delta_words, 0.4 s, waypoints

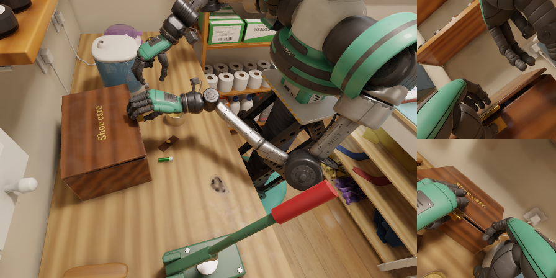R -144 430 586, -7 100 -6, -90 -9 -43, 48, tips 15 16 124, 23 78 125, 7 78 125, -10 40 66, -21 39 60. L -168 469 461, -73 67 -14, 65 75 13, 36, tips 15 -21 124, 21 -72 125, 4 -72 125, -13 -73 122, -27 -75 109. Base. Camera 614, 7 78 63, 100 -10 0

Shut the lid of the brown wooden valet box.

R right 0t500500500i500500500m500500500r500500500l500500500 L left 1 down 4 near 1 ccw 5 tipright 2 close 1t500500500i500500500m500500500r500500500l500500500
